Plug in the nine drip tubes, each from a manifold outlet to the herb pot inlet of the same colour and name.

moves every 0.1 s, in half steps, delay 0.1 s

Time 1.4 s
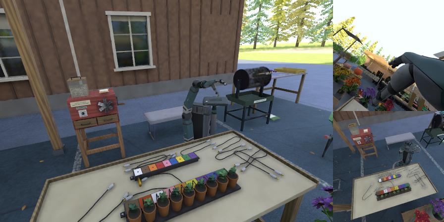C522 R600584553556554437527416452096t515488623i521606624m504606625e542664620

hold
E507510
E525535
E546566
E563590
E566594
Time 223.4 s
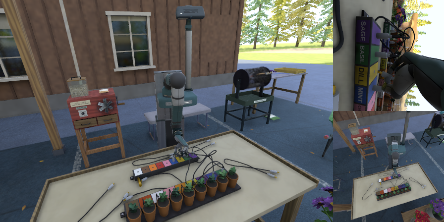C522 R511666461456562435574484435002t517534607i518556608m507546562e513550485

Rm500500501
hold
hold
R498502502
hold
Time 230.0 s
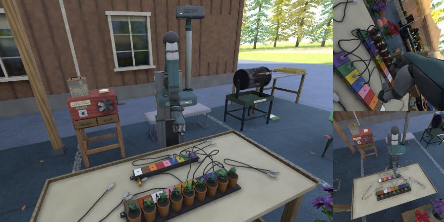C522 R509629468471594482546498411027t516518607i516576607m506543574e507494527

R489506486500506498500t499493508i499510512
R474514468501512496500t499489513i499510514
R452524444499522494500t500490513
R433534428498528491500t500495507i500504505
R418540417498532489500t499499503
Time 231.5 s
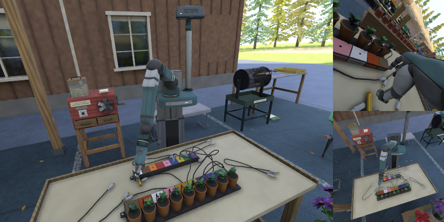C522 R456657415489599490478487403045t514505621i515588623m506543574e481532495

R415540422492522490500
R434530440491516492500
R457520461493512495500
R477510481
hold
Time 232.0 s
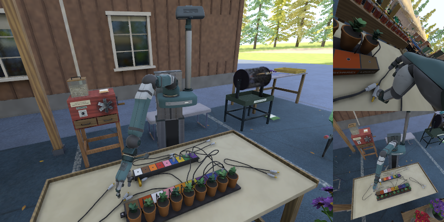C522 R440665400495599486462485409045t514505621i515588623m506543574e473552490

R498500500
hold
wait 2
R500516500
R502534498498502498500
R502550498499504496500
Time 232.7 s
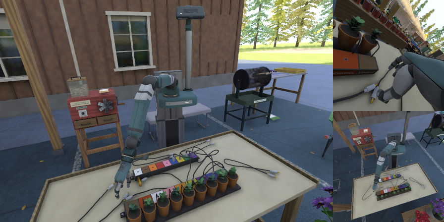C522 R439667399494599485462484409045t514505621i515588623m506543574e472554490

R500552500
R500542500
R498526500498502500500
R490512498
R478504498500504500500
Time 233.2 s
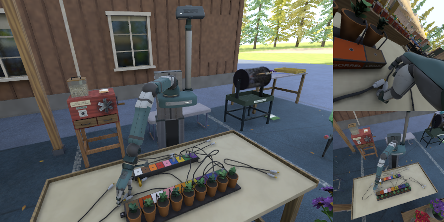C522 R439677399496599485460485410045t514505621i515588623m506543574e472564489

R464498497500504500500
R454498495500506500500
R448500494500506500500
R446500494500508500500
R446500496500508500500
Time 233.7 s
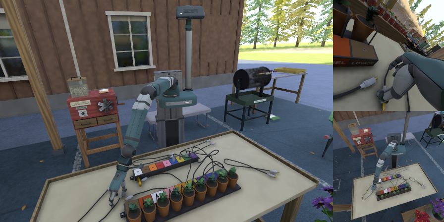C522 R430678398495599485456485411045t514505621i515588623m506543574e468569491

R450500494500506500500
R458500496500504500500
R470496498500504502500
R485478501499500504500
R499460504501494506500
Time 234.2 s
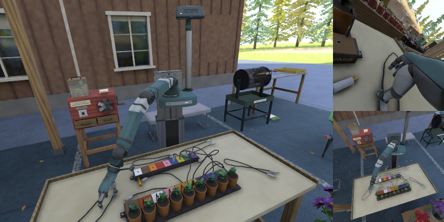C522 R419678397495599486452485414046t514505621i515588623m506543574e465576493

R519464508507480518500
R536486515510466531500
R545502521513456537500
R547506521512454541500
R546508523512454541500
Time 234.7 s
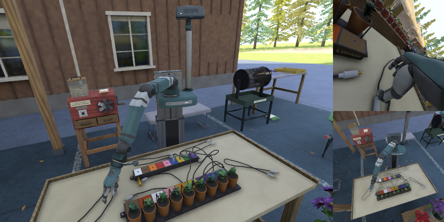C522 R424672400478597489475483405046t514505621i515588623m506543574e467564492

R548510524512454541500
R546512523514456543500
R544512523512456541500
R539510520509464536500
R530508516507472528500
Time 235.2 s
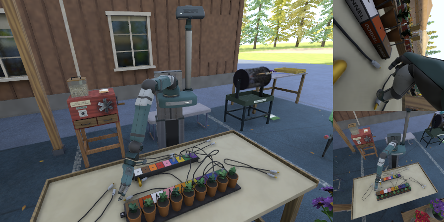C522 R434674406448584484520493402046t514505621i515588623m506543574e472558490

R517504509505484517500
hold
hold
R500500500
hold
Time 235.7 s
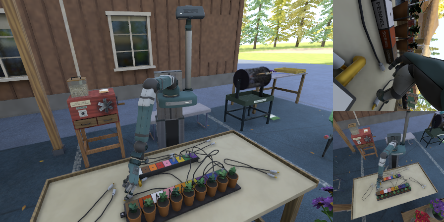C522 R438675408440577479533500406046t514505621i515588623m506543574e474557489

hold
R502500500
hold
R502500498500500500500
hold
R500500500
hold
R500496500
R500492500
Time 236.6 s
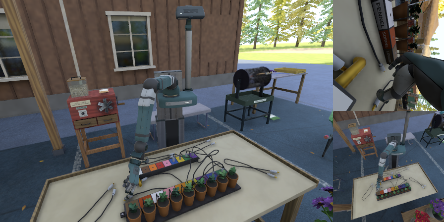C522 R438675408440577479533500406046t514505621i515588623m506543574e474557489

R500490500
hold
hold
hold
R506502503
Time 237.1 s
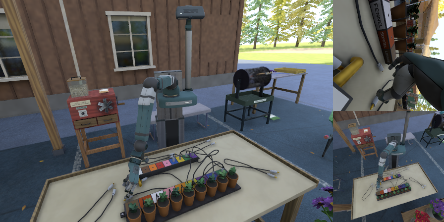C522 R438673408440577479533500406046t514505621i515588623m506543574e474556489

R519506508500498500500
R526512511500496500500
R524520511
R517524507500498500500
R508522502
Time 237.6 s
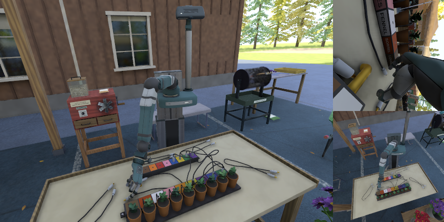C522 R443677410440577478535500406046t514505621i515588623m506543574e476556489

R502514498
R502508500
hold
hold
hold
R496500499t502506495i501490487
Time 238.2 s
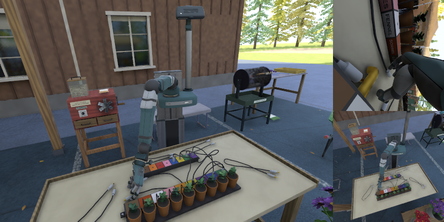C522 R444679410441577477536500407046t514505621i515588623m506543574e476559488

R493502497t502512486i501488485
R491504496t502512486i501490487
R493506497500502500500t501509490i501492495
R492506498t501508496i501490499
R492508498t502512499i501496500
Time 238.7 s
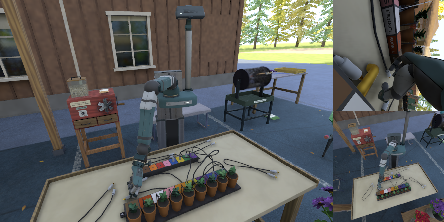C522 R442680409440577478535500406024t516519607i516573608m506543574e475561488

R492508498i499503500
R493508497i499506500
R493504497500502500500t500503500
R491502496t500505500
R491500496t500506500
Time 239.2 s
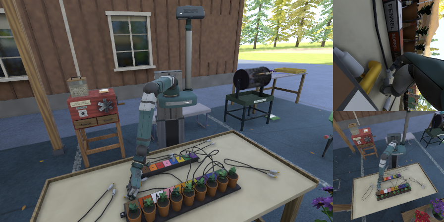C522 R440682408440577478534500406014t518530607i516574608m506543574e475563488

R492500498t499496499i500497499
R494500499t500497500i501495500
R496502499t500503500i502488500
Ri501488500
Rt500501500i501488500
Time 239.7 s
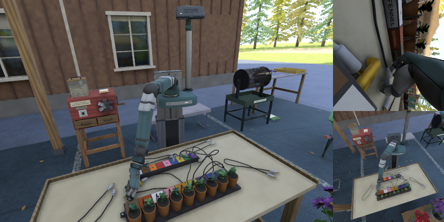C522 R438682408440577479533500406008t518533607i518567608m506543574e474564488

R500500500i500495500
R500502500t500493499i500500499
Rt500498499i500500499m500500499
Rt500503498i501495498m500500497
hold
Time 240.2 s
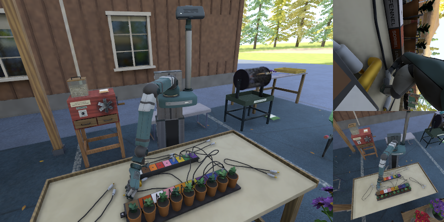C522 R438682408440577479533500406007t518530606i518561607m506543574e474564488

Rt500502499i500497499m500500497
Ri500499500m500500497
Rm500500497
Rt500502500i500497499m500500497
Rm500500497
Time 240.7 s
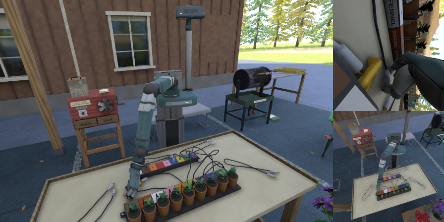C522 R438682408440577479533500406003t518533605i518558607m506543569e474564488

Rt500501500i500498499m500500499
Ri500499500m500500501
Rt500498500i500501500
Rt500496500i500503500
Rt500495501i500504499
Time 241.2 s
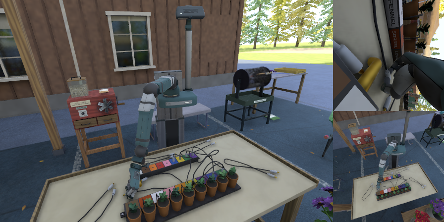C522 R438682408440577479533500406004t517532606i518559608m506543568e474564488

Rt500497500
Rt500500499
Ri499502500m500500501
Rt500501500i499502501m500500503
R506500501t500500501m500500504
R511500504m500500504
R509500504i500501500
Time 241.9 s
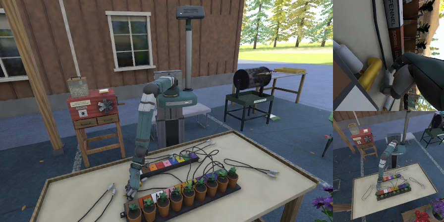C522 R439682408440577479534500406009t518530606i518564608m506543571e474564488

hold
hold
Rt500505500i500495500m500500501
hold
hold
Ri500496500
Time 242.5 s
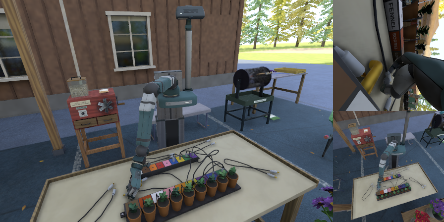C522 R440682408440577478534500406005t517533606i518562608m506543574e474564488

Rt500499500
Rt500498499i500498499
Rt501501498i501497498m500500497
hold
Rt501504499i501496499m500500497
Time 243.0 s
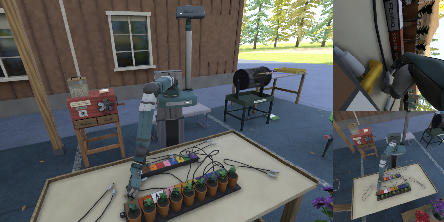C522 R440682408440577478534500406004t518532606i518559607m506543573e474564488

Rt500502500i500497500m500500497
R500502500i500498500m500500497
Rm500500497
hold
Rt500502499i501497499m500501498
Rt500503499m500501498
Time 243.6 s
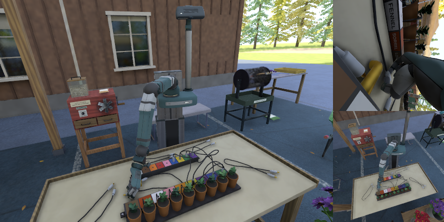C522 R440682408440577478534500406003t518534606i518559608m506543568e474564488

Rt500505498i501494497m500501498
Rt501511494i502489493
Rt502519489i503482488
Rt502521488i504481487m500500499
R502502500i504480486m500501498
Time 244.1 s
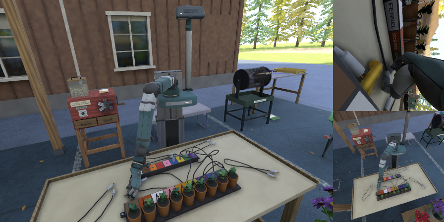C522 R440682408440577478534500406003t518534606i519559608m506544565e474564488

R502494500t503521487
R502482500
R504460501499496504500t502520488i504481487m500500499
R511440504496492509500t501517491i504484491m500500498
R523416509493486517500t500513493i503488493
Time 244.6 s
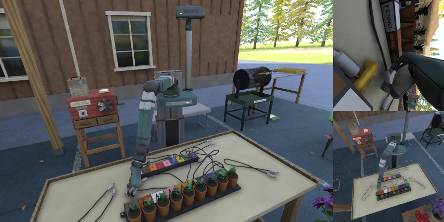C522 R440679408440577478535500406003t519534606i518558608m506545563e475560488

R530398514489480526500t499511494i502489494
R541382518485474536500t500513492i502487492
R551374522481472543500t502514492i499485490m500500501
R557368521478470551500t503517490i503483488
R557368523476472552500t503520488i504481487
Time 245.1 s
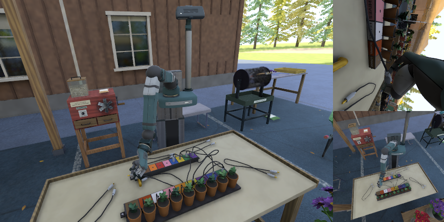C522 R449651411428555457552501414003t517534606i518558608m506545562e481538492

R555366521478476551500t503522486i505480485
R547364519479480545500
R540358516483486533500
R530354514487490524500
R520350510493494515500
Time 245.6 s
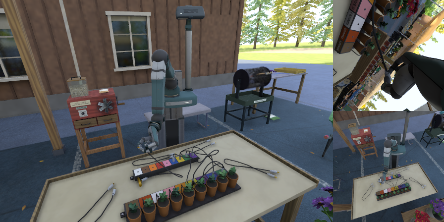C522 R463614416425515436566510425003t518534606i518558608m506545563e490517502

R515348509497496507500
R513348509
R511350508
R509360508500498500500t502520488i504481487
R505370505t502518490i504483489
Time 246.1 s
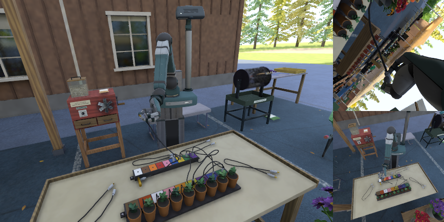C522 R467574418426508433568513427003t518534606i518558608m506545563e497494528

R504384503t502520488i504481487
R502394500t501516491i503484490m500500499
R502406500t501512493i503488492
R500414500t501510495i502490494
R500420500
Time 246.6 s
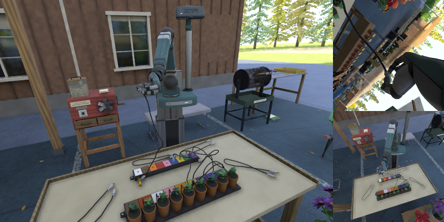C522 R469545419427508432568513428002t518534606i520558608m506545562e501486549

R498424500m500500501
R500434500
R500448500
R500464498t502511495i501488493
R500474498t502513493i501486491
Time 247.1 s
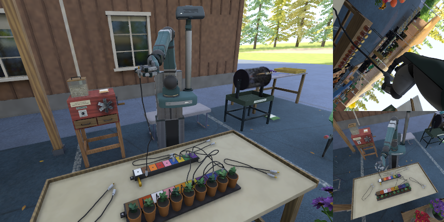C522 R469527419427508432568513428002t517535606i520558608m506545563e502485557

R500488500i501487491
Rt502509496i499490494m500500499
hold
Ri502491495
hold
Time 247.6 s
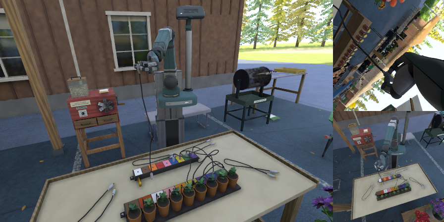C522 R469523419427508432568513428002t518535606i518557608m506545562e502484558

R498500500
R491498502500502500500
R483496503500504500500
R475494505500506500500
R466494506500506500500
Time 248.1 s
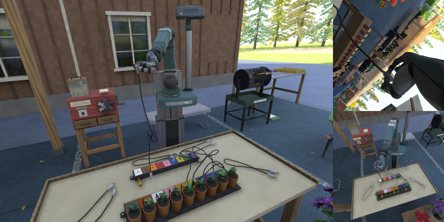C522 R467523419426508433567513427002t518535606i520557608m506545562e502484558

R456496508500508500500
R445496510500510500500
R437496512500512500500
R428496513500514500500t502511495i501489493m500500501
R420496515500516500500t502513493i502487491
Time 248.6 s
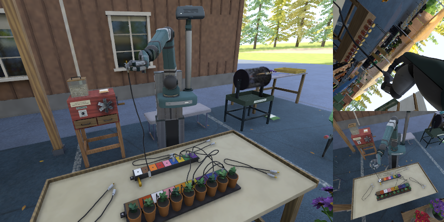C522 R455522422421508439561513422002t518535606i520557608m506545562e501484557

R411494517500518500500t502515492i502485490
R400494519500518500500t502518490i504484489
R390496519500520500500t502520488i504482487
R382500522500522500500t502521487i504481486
R375504525500522500500t502518489i504482487
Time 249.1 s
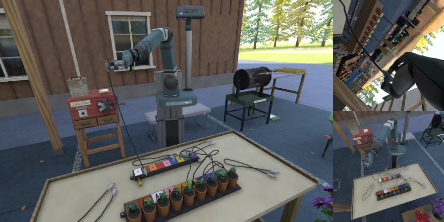C522 R431521426413508452549513414001t519535606i518557608m506545563e498485553

R373506524500522500500t502520488i504481486
R373508524500522500500
R381510524500520500500
R390510521500518502500
R402510520500516502500
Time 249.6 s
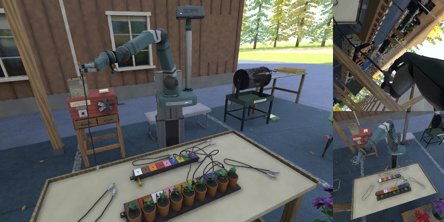C522 R399522432405509469532513406001t519536606i519557608m506545563e488488546

R411510517500514500500
R419510517500512500500
R428510515500510500500
R438510512500508500500t501517490i504482488
R451514511500508500500t501513493i503486491m500500499
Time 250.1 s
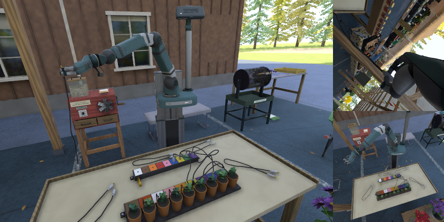C522 R377525437402508480521513403001t519536606i519557608m506545563e479493539

R466526510498506500500t500509495i502489493
R488544508494504497500t500508496i502490494
R519560506490500490500
R552572504483498480500i502491494
R585578502474498468500t500509496i502490494m500500501
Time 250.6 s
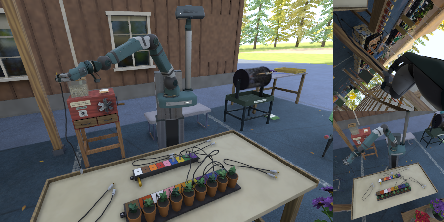C522 R371534439402511484517508402002t519535606i518557608m506545562e475495537

R606582502466498457500
R612586501459498447500t501512494i503488492
R614588502457500441500t501514493i503486491
R612590501454500434500t501516491i503484489
R609590503453502430500t501518490i504483488
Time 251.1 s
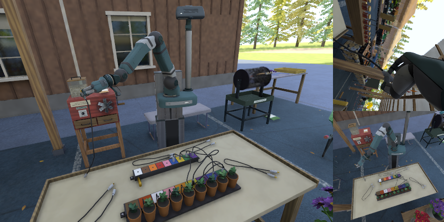C522 R397557440413542474515471405002t519535606i518557608m506545563e482492540

R606590502453504428500t502520488i504481486
R603588504455504426500
R599584505456506424500
R594580508456506424500
R589576511458506423500
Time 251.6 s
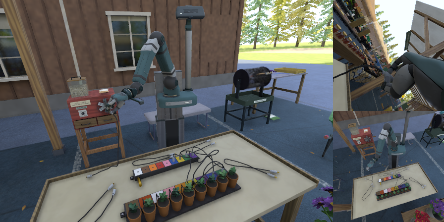C522 R425581440450572452479436426001t518535606i519557608m506545563e484492536

R587576513460508421500t502518490i504482487
R587572513460508421500t501515492i503484489
R585572512462508421500t501511495i503487492m500500499
R585572512465506420500t501509496i502490493
R583572512467506420500t501508497i502490494
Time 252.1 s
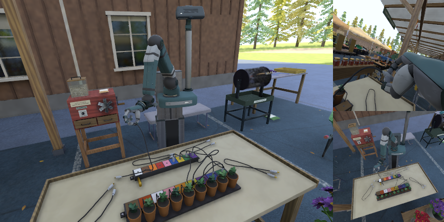C522 R449600443497568427431446452001t518535606i518557608m506545563e482499524

R577572511470506425500t501508496
R568576509475504432500m500500501
R554582506482502448500
R538588505489502463500
R520594502494500480500
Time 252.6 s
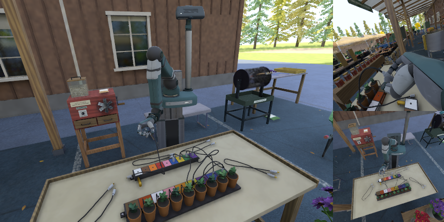C522 R469619445528539412407487465002t518535606i518557608m506545562e481517505

R510600500
R502604500500500498500
R500604500t501510495i503489493
R498602502t501513494i503487491
R500596502t502515492i502485489
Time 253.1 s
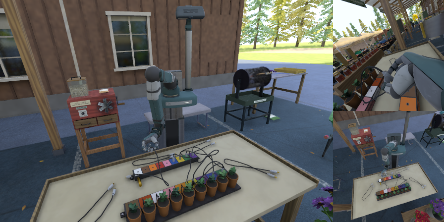C522 R472645445531534411406495465002t518535606i520557608m506545563e478544491

R500586502t503517491i499484488
R500570500t503519489i502482486
R498548502t503520488i504481485
R498528502t502520489i504481486
R498512502t502516492i503484489m500500499
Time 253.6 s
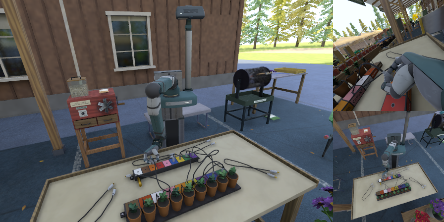C522 R472665446531534411406495465001t518535606i519557607m506545563e477565487

R500504500t501512495i502488492m500500498
R500500500t501508497i502491494
Ri501490494m500500499
Rm500500501
hold
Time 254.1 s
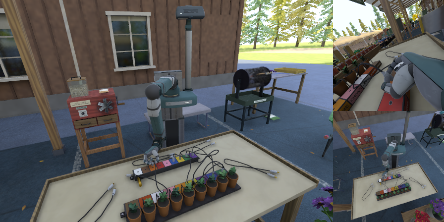C522 R472667446531534411406495465002t518535606i520557608m506545561e476566487

hold
R502506498
R505512495
R503510496500498500500
R502506498
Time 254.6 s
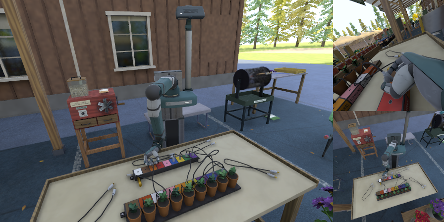C522 R472668445532534412407495465002t519535606i518557608m506545562e477567487

R500506500
R500510502
R497508507500502500500
R495506515t500511494i503489492
R494506519500502500500t499514493i503487491
